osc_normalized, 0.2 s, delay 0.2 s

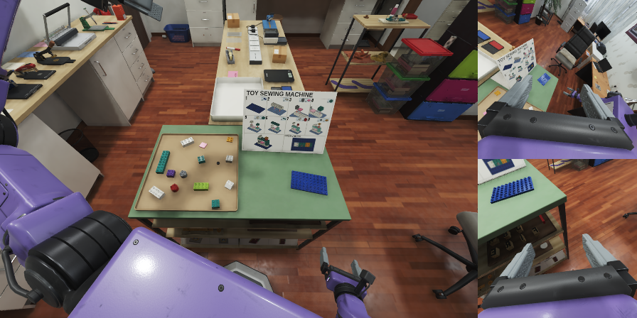R 335 -260 799, 82 0 -57, 0 -100 0, 94. L 477 375 1404, 36 -83 -43, -74 -54 40, 94. Base. Head 23 54. Camera 117 29 1513, 54 23 -81, 39 -92 0

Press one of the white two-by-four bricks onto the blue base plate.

[0.000, 0.000, 0.000, 0.000, 0.000, 0.000, -1.00, 0.128, 0.043, -0.248, 0.112, 0.200, 0.172, -1.00, 0.000, 0.000, 0.000, 0.000, 0.000]
